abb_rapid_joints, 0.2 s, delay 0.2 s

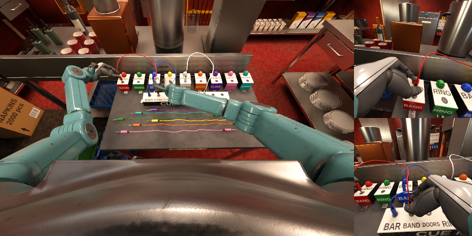R joints 52 6 -80 74 1 -48 123, 547 106 108, 23 67 -70, 95 -33 0, 10, tips 16 30 124, 15 64 126, 6 44 72. L joints 36 14 18 61 41 -56 9, 636 342 128, 31 -64 -71, -90 -44 0, 10, tips 15 -29 124, 15 -65 125, 6 -44 73. Torso joints 454. Base. Head 0 62. Camera 93 0 612, 47 0 -88, 0 -100 0
T_ROB_R: MoveAbsJ [51.9,5.9,-79.5,73.8,1.3,-47.8,123.2], vmax, fine, tool0;
T_ROB_R: g_MoveTo 9.7;
T_ROB_R: Set_thumb [15.5,29.5,124.3];
T_ROB_R: Set_index [15.3,64.5,125.7];
T_ROB_R: Set_middle [6.1,44.0,72.2];
T_ROB_L: MoveAbsJ [36.2,14.0,18.2,60.8,40.7,-56.1,8.9], vmax, fine, tool0;
T_ROB_L: g_MoveTo 9.8;
T_ROB_L: Set_thumb [15.2,-29.4,124.4];
T_ROB_L: Set_index [15.3,-64.5,125.1];
T_ROB_L: Set_middle [6.2,-43.8,72.5];
Set_torso [454.3];
Set_base [0.0,0.0,0.0];
Set_head [-0.1,62.1];

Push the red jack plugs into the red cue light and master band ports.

T_ROB_R: MoveAbsJ [52.7,6.1,-80.6,73.9,1.8,-48.0,124.1], vmax, fine, tool0;
T_ROB_R: g_MoveTo 4.7;
T_ROB_R: Set_thumb [15.5,34.5,124.3];
T_ROB_R: Set_index [16.2,58.4,125.7];
T_ROB_R: Set_middle [6.1,43.9,74.7];
T_ROB_L: MoveAbsJ [36.2,14.0,18.2,60.5,40.7,-56.1,8.8], vmax, fine, tool0;
T_ROB_L: g_MoveTo 5.5;
T_ROB_L: Set_thumb [15.2,-34.4,124.4];
T_ROB_L: Set_index [15.3,-60.7,125.1];
T_ROB_L: Set_middle [6.2,-43.9,74.2];
Set_base [-0.1,0.0,0.0];
Set_head [-0.1,61.9];
